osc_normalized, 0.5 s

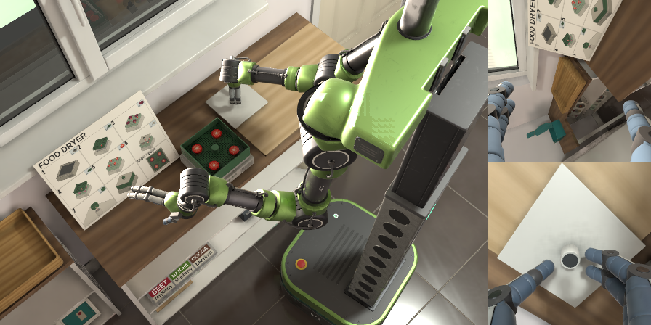R 626 -103 71, 0 0 -100, -57 82 0, 36, tips 0 -27 145, 12 26 146, -12 26 146. L 467 488 320, 78 32 -54, -54 -9 -83, 126, tips 0 75 145, 12 -74 147, -12 -74 147. Camera -195 824 1763, 32 -37 -87, -80 -59 -5

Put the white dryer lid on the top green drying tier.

[0.006, 0.004, -0.144, 0.000, 0.000, 0.000, 0.50, 0.000, 0.019, 0.000, 0.000, -0.026, 0.000, 0.000, -0.026, 0.000, 0.000, 0.000, 0.000, 0.000, 0.000, 0.000, -1.00, 0.000, 0.000, 0.000, 0.000, 0.000, 0.000, 0.000, 0.000, 0.000]
